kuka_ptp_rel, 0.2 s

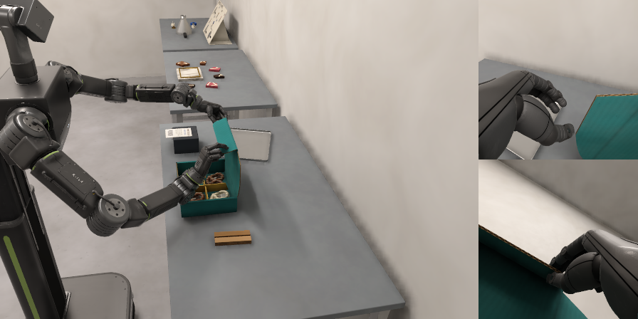R joints 45 29 -71 78 -103 -63 145, 637 -88 244, 96 27 11, -11 0 99, 0, tips 14 35 104, 20 46 106, 7 47 106, -9 36 47, -18 35 43. L joints 46 46 -44 88 50 -38 77, 668 210 192, 34 -71 -61, -90 -43 0, 24, tips 13 -21 104, 20 -58 105, 5 -57 105, -8 -34 55, -18 -33 50. Torso joints 798. Base. Camera 458 -1228 945, 17 83 -54, 98 -18 3

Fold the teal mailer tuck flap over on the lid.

R: PTP_REL {A1 -0.29, A2 -0.15, A3 -0.09, A4 -0.27, A5 0.47, A6 0.52, A7 0.06}
R: SET_thumb({thumb_x -1.8, thumb_y -14.1, thumb_z 5.0})
R: SET_index({index_x 1.3, index_y 7.1, index_z 2.0})
R: SET_middle({middle_x 2.0, middle_y 12.0, middle_z 5.0})
L: PTP_REL {A1 0.51, A2 -3.60, A3 -0.22, A4 0.61, A5 -5.07, A6 -2.90, A7 3.54}
L: GRIP(24.3)
